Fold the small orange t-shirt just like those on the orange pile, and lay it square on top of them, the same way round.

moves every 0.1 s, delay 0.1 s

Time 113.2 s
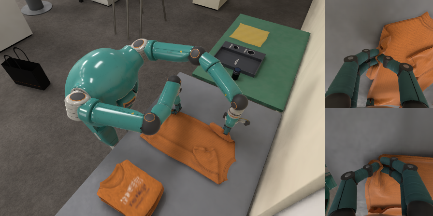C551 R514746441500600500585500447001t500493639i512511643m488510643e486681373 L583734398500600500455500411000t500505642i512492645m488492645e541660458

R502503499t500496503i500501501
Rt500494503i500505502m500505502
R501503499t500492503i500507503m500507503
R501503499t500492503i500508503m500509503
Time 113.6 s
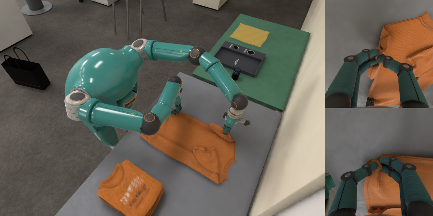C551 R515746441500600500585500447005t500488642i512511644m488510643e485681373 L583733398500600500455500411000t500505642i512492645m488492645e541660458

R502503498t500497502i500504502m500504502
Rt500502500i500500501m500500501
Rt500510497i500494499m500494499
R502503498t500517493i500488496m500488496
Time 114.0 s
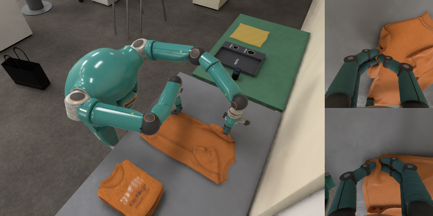C551 R515746441500600500585500447011t500485644i512513645m488513645e485681373 L583733398500600500455500411000t500505642i512492645m488492645e541660458

Rt500521490i500484494m500485494
R501503499t500516492m500487495
R501502499t500517491i500486494m500486494
R501503499
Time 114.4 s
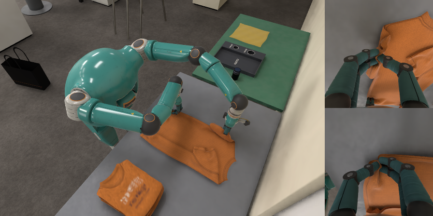C551 R516746440500600500585500447000t500493642i512508644m488507643e485681372 L583733398500600500455500411000t500505642i512492645m488492645e541660458

R502503498i500486494m500486494
Rt500517490
Ri500486494
R501503499t500518490
Ri500486494
R501503499m500486494
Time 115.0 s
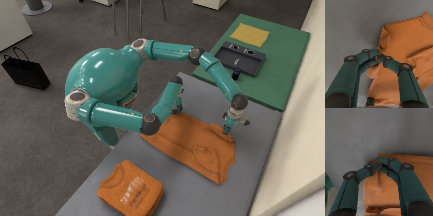C551 R516746440500600500585500447000t500493642i512507644m488506644e485681372 L583733398500600500455500411000t500505642i512492645m488492645e541660458

hold
hold
hold
hold
Ri500485493
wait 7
R500497500501500499500
R499495500503501498500
R498493500504501497500t500519490m500486493
R497492500505500497500
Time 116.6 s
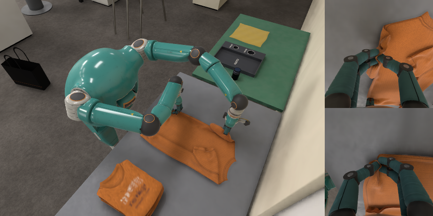C551 R516745440502600502584500446000t500494642i512506644m488506644e485681371 L583734398500600500455500411000t500505642i512492645m488492645e541660458

R498492499506500497500m500485493
R498494499506500497500t500519489i500484493
R497495498506500496500
R496496499505500496500m500484492
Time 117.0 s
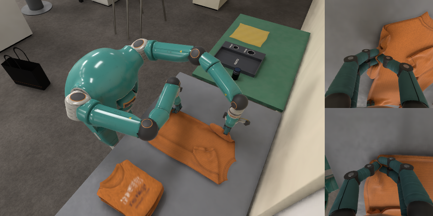C551 R516742440506599510584500446000t500494642i512507644m488506644e483681365 L583733398500600500455500411000t500505642i512492645m488492645e541660458

R497498498504500497500i500484492
R498499498504500498500
hold
hold
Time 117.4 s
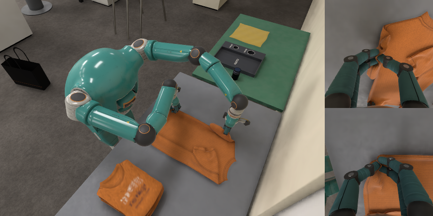C551 R514741439511598517584500446000t500494642i512507645m488506644e481682360 L583733398500600500455500411000t500505642i512492645m488492645e541660458

hold
hold
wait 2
R499499499502500499500 L499498498
R498498498504500498500 L497496496
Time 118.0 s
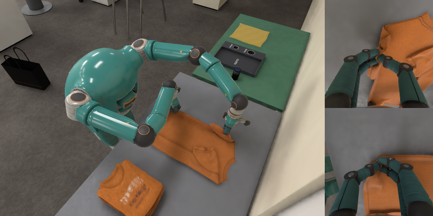C551 R514741439511598517584500446000t500494642i512507645m488506644e480683360 L583734398500600500455500411000t500505642i512492645m488492645e541660458

R498497497505500497500 L496495495500501500500
R497496497505499496500 L496496495
R497496496506499496500 L496495494
R496497496506500496500 L496495493500501500500
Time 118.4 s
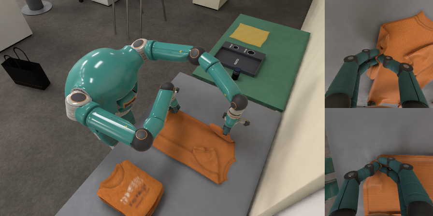C551 R514739438515596524584500446000t500494642i512507645m488506644e478684355 L582732397500600500454500411000t500505642i512492645m488492645e541659457

R496497495507500496500 L495495493
R496497495507500496500 L495495493
R496497495508500496500 L495495492500501500500
R495497495508500495500 L494496492
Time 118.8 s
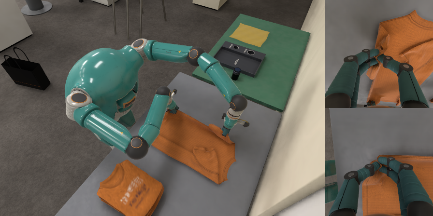C551 R512738437520593532584500446000t500494642i512507645m488506644e473687348 L580730394500600500453500411000t500505642i512492645m488492645e539658455

R495497493508500495500e482507479 L494497491499501499500
R495497492509500495500 L494497491499501498500
R494498492509500494500 L493497490499501498500
R494499492509500494500 L492498490499502499500
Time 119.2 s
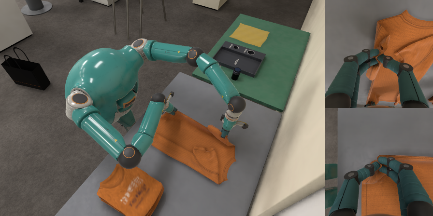C551 R510737434528586544584500446000t500494642i512507645m488506644e466691339 L577728390501600499452500412000t500505642i512492645m488492645e538657453

R493499492509500494500 L492498490499502499500
R494499491510500494500 L493498490499501498500
R494499491510500494500 L493499489499501498500
R494501492509500495500 L493501488499501498500
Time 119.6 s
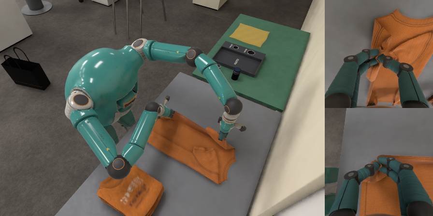C551 R508736431535576555584500446000t500494642i512507645m488506645e455697331 L574727385503600498450500413000t500505642i512492645m488492645e537656451

R495502492508500495500 L492504488500501497500
R495503492508500495500 L492507488501502497500
R495503493509500495500 L492509488501502497500
R495503494508500495500 L492510488
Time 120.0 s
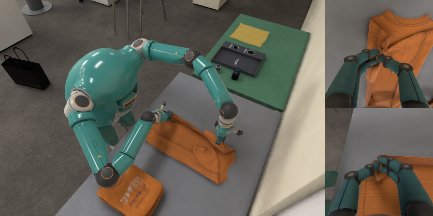C551 R506736427541566564584500446000t500494642i512507645m488506645e444702326 L571729380507600498448502414000t500505642i512492645m488492645e534657447

R496504494508500495500 L493510489500501497500
R497504494508500495500 L493510490500501497500
R497504494507500496500 L493509490
R496503494505500496500 L494509490500500498500
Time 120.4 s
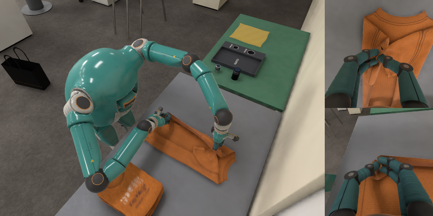C551 R504738425545554571585500447000t500495642i512507645m488506645e434707323 L568733375511599498447504415000t500505642i512492645m488492645e532659443

R497503495505500497500 L495508491
R497503496505500497500e489499496 L495507492500500499500
R498503497505500497500 L495507493500500499500
R498503497504500497500 L495507493
